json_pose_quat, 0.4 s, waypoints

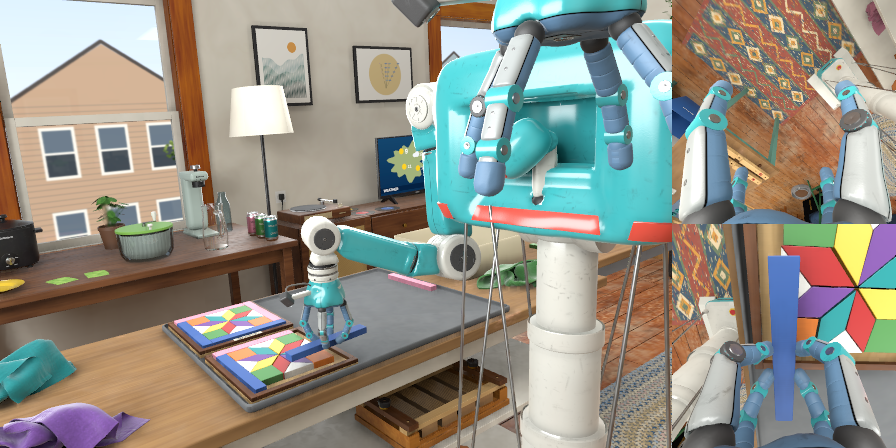R 250 -348 66, -1 -3 -100, -71 -70 2, 32, tips 0 -22 123, 23 0 123, 0 23 122, -22 0 122. L 498 292 448, 1 1 -100, -1 -100 -1, 126, tips 0 73 123, 73 0 123, 0 -73 123, -73 0 123. Base. Camera 804 466 479, -58 -79 -18, -80 60 -7
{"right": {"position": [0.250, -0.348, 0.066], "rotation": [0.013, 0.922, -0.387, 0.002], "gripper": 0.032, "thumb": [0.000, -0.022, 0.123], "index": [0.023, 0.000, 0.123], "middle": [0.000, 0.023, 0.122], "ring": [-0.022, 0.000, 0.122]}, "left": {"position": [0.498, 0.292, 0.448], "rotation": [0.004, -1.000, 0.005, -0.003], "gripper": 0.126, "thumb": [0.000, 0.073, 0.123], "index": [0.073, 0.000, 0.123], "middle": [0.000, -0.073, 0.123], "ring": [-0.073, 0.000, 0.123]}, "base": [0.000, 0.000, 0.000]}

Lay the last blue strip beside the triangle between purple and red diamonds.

{"right": {"position": [0.309, -0.324, 0.057], "rotation": [0.017, 0.914, -0.406, 0.005], "gripper": 0.017, "thumb": [0.000, -0.013, 0.119], "index": [0.009, 0.000, 0.118], "middle": [0.000, 0.011, 0.118], "ring": [-0.011, 0.000, 0.118]}, "left": {"position": [0.497, 0.292, 0.448]}}
